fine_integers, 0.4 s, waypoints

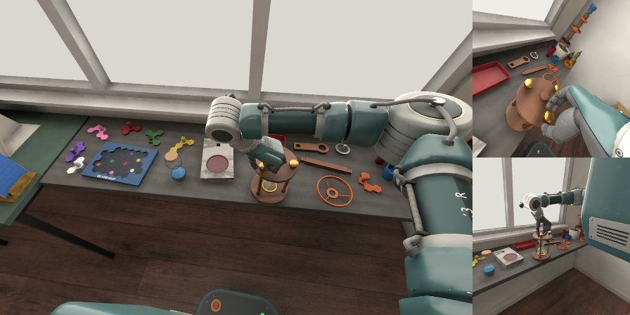R 464 -8 199, 1 1 -100, 28 -96 -1, 30, tips 15 24 124, 23 69 126, 6 69 126, -10 40 66, -21 39 59. Base. Camera 127 11 672, 59 11 -80, 18 -98 0
46416,-800,19871,-31021,-4377,-167,3043,1512,2380,12426,2338,6908,12557,601,6937,12552,-984,4011,6583,-2103,3874,5916,0,0,0

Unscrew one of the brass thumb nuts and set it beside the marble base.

46414,-779,19855,-31015,-4395,-114,2444,1512,2780,12426,2338,6408,12557,601,6437,12552,-992,4040,6539,-2152,3866,5885,-6,-5,1
